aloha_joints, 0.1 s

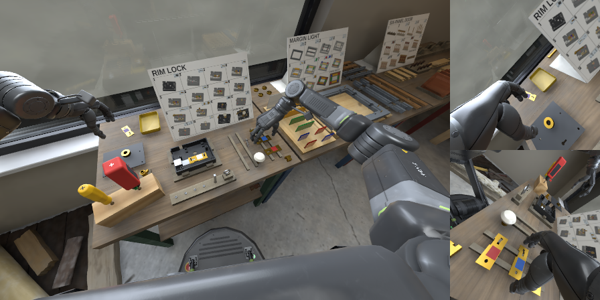R joints 71 41 -70 61 110 -84 -91, 521 -250 27, 0 0 -100, -27 96 0, 87, tips 15 -4 124, 24 98 126, 6 98 125, -10 40 66, -22 39 60. L joints 80 69 -71 106 64 -68 39, 522 350 170, 0 0 -100, -100 -1 0, 64, tips 15 -7 125, 23 -87 126, 6 -86 126, -10 -41 65, -22 -39 60. Torso joints 257. Base. Head -7 51. Camera 103 -9 556, 57 -8 -82, -13 -99 1
[1.397, 1.211, -1.233, 1.855, 1.124, -1.185, 0.685, 0.67, 0.015, -0.007, 0.125, 0.023, -0.087, 0.126, 0.006, -0.086, 0.126, -0.010, -0.041, 0.065, -0.022, -0.039, 0.060, 1.231, 0.714, -1.230, 1.073, 1.922, -1.471, -1.591, 0.91, 0.015, -0.004, 0.124, 0.024, 0.098, 0.126, 0.006, 0.098, 0.125, -0.010, 0.040, 0.066, -0.022, 0.039, 0.060, 0.257, 0.000, 0.000, 0.000, -0.131, 0.885]

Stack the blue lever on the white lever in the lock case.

[1.397, 1.211, -1.233, 1.856, 1.124, -1.185, 0.685, 0.67, 0.015, -0.007, 0.125, 0.023, -0.087, 0.126, 0.006, -0.086, 0.126, -0.010, -0.041, 0.066, -0.021, -0.039, 0.059, 1.225, 0.711, -1.230, 1.069, 1.920, -1.468, -1.597, 0.91, 0.015, -0.005, 0.124, 0.024, 0.097, 0.126, 0.006, 0.098, 0.125, -0.010, 0.040, 0.066, -0.021, 0.039, 0.060, 0.257, 0.000, 0.000, 0.000, -0.128, 0.885]
